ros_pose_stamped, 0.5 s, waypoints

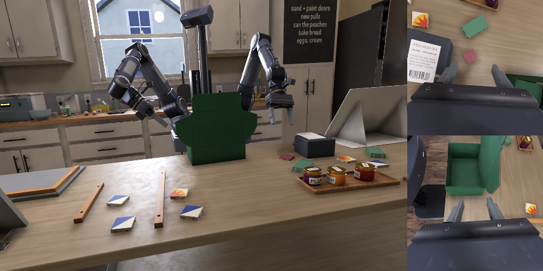R 425 -280 997, 10 71 -70, 99 0 14, 50. L 495 208 970, 45 -11 -88, 2 -99 14, 75. Base. Camera 1319 -301 1142, -96 19 -22, 21 98 -6
right_pose: {position: {x: 0.4253, y: -0.2799, z: 0.9974}, orientation: {x: -0.631, y: -0.672, z: -0.315, w: 0.224}}
right_gripper: {position: 0.0502}
left_pose: {position: {x: 0.4950, y: 0.2078, z: 0.9703}, orientation: {x: 0.970, y: 0.024, z: 0.233, w: 0.064}}
left_gripper: {position: 0.0752}
base: {forward: 0.0000, left: 0.0000, turn_left: 0.000}

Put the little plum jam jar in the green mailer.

right_pose: {position: {x: 0.4260, y: -0.2804, z: 0.9969}, orientation: {x: -0.631, y: -0.672, z: -0.315, w: 0.224}}
left_pose: {position: {x: 0.6795, y: 0.1645, z: 0.9312}, orientation: {x: 0.953, y: 0.190, z: 0.235, w: -0.028}}
base: {forward: -0.0001, left: 0.0000, turn_left: 0.000}
